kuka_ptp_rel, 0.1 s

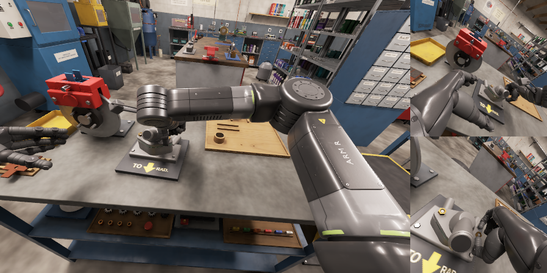R joints 120 27 -101 99 65 -94 102, 588 -126 89, 5 -4 -100, 85 -52 6, 8, tips 15 30 107, 18 63 108, 6 43 74, -10 40 66, -21 39 59. L joints 52 33 -5 114 76 -78 67, 531 135 185, -4 -93 -37, -100 1 9, 96, tips 15 12 123, 21 -106 124, 4 -106 125, -13 -107 122, -28 -104 102. Torso joints 149. Base. Head -26 28. Camera 186 -40 435, 68 -38 -62, -42 -90 9

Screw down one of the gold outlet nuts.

R: PTP_REL {A1 0.12, A2 -0.09, A3 0.19, A4 0.90, A5 0.18, A6 -0.59, A7 0.80}
R: GRIP(7.4)
L: PTP_REL {A1 -0.02, A2 0.03, A3 0.04, A4 0.16, A5 0.01, A6 -0.03, A7 0.10}
